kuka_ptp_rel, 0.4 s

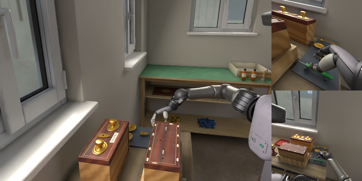R joints 116 113 63 127 -96 -43 48, 419 -298 87, 21 57 -79, 94 -34 0, 22, tips 13 24 104, 18 57 105, 3 60 105, -10 61 102. Torso joints 681. Base. Camera 676 578 603, -14 -93 -34, -99 15 0

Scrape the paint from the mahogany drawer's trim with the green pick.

PTP_REL {A1 -1.45, A2 -1.29, A3 -5.33, A4 -2.56, A5 0.29, A6 6.19, A7 -4.14}
GRIP(28.6)
SET_thumb({thumb_x 0.0, thumb_y 2.6, thumb_z -0.3})
SET_index({index_x 0.0, index_y -2.7, index_z 0.0})
SET_middle({middle_x 0.0, middle_y -2.6, middle_z 0.0})
SET_ring({ring_x 0.0, ring_y -2.4, ring_z 0.0})
